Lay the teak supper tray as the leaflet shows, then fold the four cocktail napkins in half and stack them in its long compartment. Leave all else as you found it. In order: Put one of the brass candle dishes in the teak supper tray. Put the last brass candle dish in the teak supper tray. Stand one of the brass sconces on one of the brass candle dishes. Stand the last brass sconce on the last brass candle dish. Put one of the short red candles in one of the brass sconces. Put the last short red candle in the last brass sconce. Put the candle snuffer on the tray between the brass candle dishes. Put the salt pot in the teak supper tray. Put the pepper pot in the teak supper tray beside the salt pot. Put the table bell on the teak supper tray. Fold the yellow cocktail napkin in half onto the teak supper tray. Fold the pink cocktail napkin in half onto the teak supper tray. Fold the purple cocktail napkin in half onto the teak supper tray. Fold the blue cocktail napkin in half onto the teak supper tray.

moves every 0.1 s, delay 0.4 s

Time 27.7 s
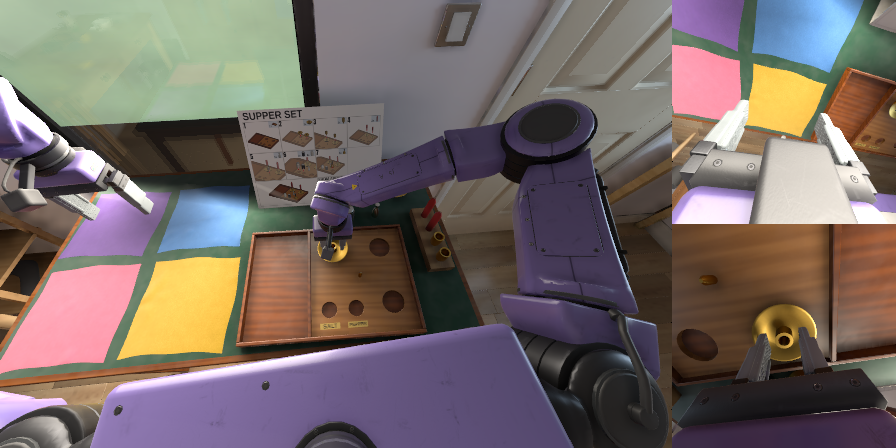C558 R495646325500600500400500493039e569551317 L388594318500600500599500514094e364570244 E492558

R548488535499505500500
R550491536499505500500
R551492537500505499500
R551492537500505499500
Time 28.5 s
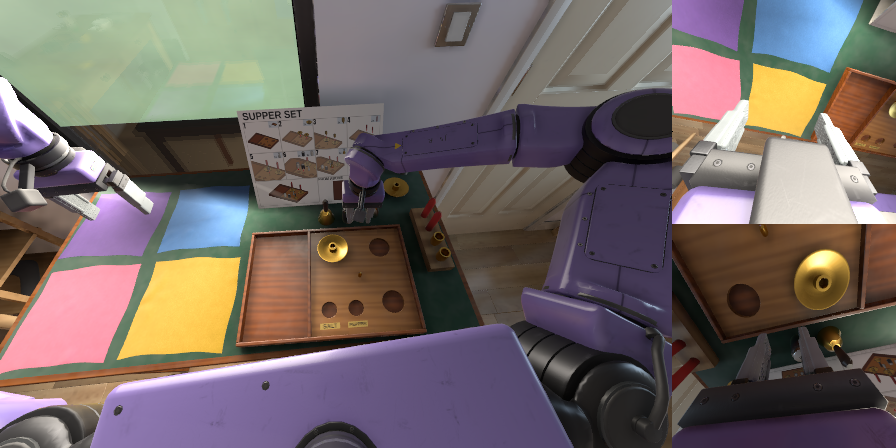C558 R515631339499600500400499499039e587545309 L388594318500600500599500514094e364570244 E492558

R541500546501504499500
R537505550501504499500
R532508553501504499500
R530510554
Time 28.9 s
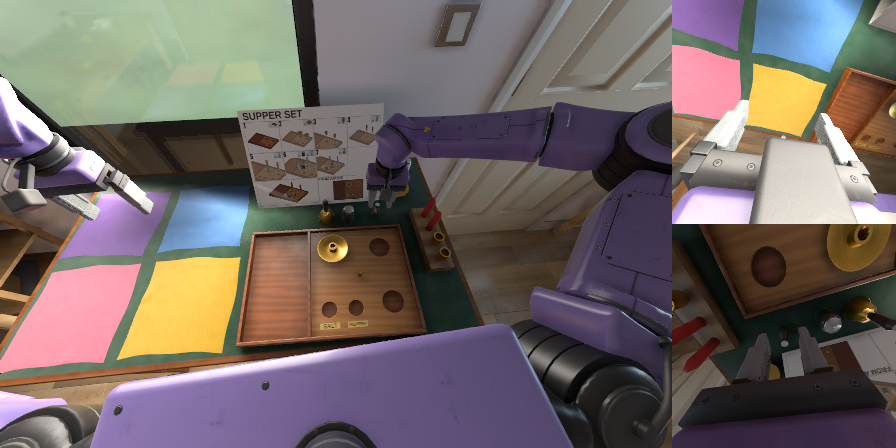C558 R530629351499600499400499504039e595546305 L388594318500600500599500514094e364570244 E492558

R527514553500503500500
R523519549
R516526539501502500500
R508530528
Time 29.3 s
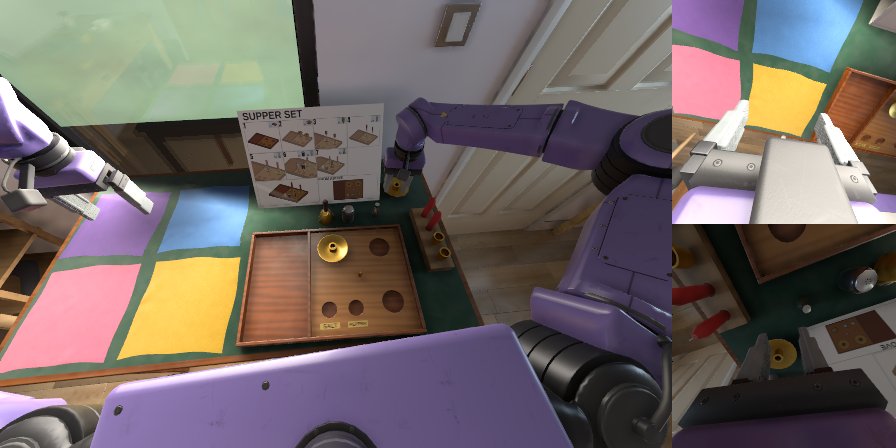C558 R542629365500600500400500508039e595548306 L388594318500600500599500514094e364570244 E492558

R503530518
R499526510
R498518505
hold
